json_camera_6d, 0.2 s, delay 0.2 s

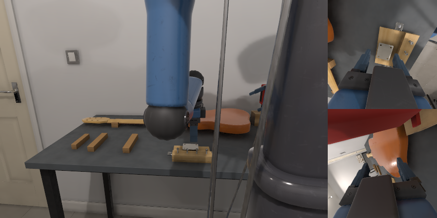R 467 -39 971, -77 40 50, 47 88 2, 81. L 121 102 784, 6 93 37, -12 38 -92, 66. Base. Camera 391, -2 -96 -27
{"right": {"position": [0.467, -0.039, 0.971], "rotation": [0.434, -0.248, 0.866, 0.466, 0.885, 0.019], "gripper": 0.081}, "left": {"position": [0.121, 0.102, 0.784], "rotation": [0.991, -0.013, -0.133, -0.118, 0.378, -0.918], "gripper": 0.066}, "base": [0.000, 0.000, 0.000]}

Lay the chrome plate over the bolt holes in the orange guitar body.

{"right": {"position": [0.467, -0.038, 0.971], "rotation": [0.434, -0.247, 0.866, 0.466, 0.885, 0.019], "gripper": 0.081}, "left": {"position": [0.113, 0.137, 0.793], "rotation": [0.987, 0.004, -0.160, -0.155, 0.275, -0.949], "gripper": 0.063}, "base": [0.000, 0.000, 0.000]}
